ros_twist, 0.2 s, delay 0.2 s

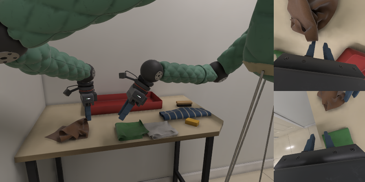R 517 289 116, 27 51 -82, 85 -53 -5, 32. L 727 334 52, 0 0 -100, 95 -31 0, 27. Base. Camera -55 697 417, 73 -62 -28, -65 -76 0

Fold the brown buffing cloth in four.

right_twist: {linear: {x: 0.000, y: 0.000, z: 0.000}, angular: {x: 0.00, y: 0.00, z: 0.00}}
right_gripper: {position: 0.032}
left_twist: {linear: {x: -0.001, y: -0.005, z: 0.091}, angular: {x: 0.00, y: 0.00, z: 0.00}}
left_gripper: {position: 0.027}
cmd_vel: {linear: {x: 0.000, y: 0.000}, angular: {z: 0.00}}
